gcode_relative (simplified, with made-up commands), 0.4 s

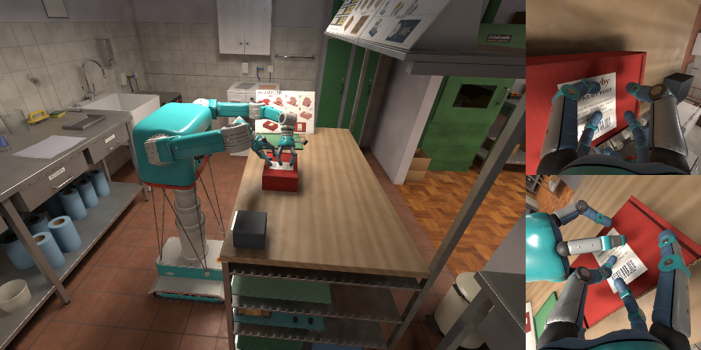R 472 -21 126, 73 -1 -68, -68 1 -73, 9, tips 0 -12 122, 79 0 120, 0 10 122, -80 0 120. L 542 -41 104, 2 -56 -83, 68 -60 42, 51, tips 0 32 123, 33 0 123, 0 -33 123, -32 0 123. Base. Camera 508 -1117 688, -6 85 -52, 100 9 3

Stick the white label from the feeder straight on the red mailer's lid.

T1 G91 G1 X-4.4 Y0.2 Z6.8 A0.0 B0.0 C0.0 S12.8
T1 M100 (thumb) 0.0 -2.1 0.4
T2 G91 G1 X0.0 Y0.0 Z0.0 A0.0 B0.0 C0.0 S61.4
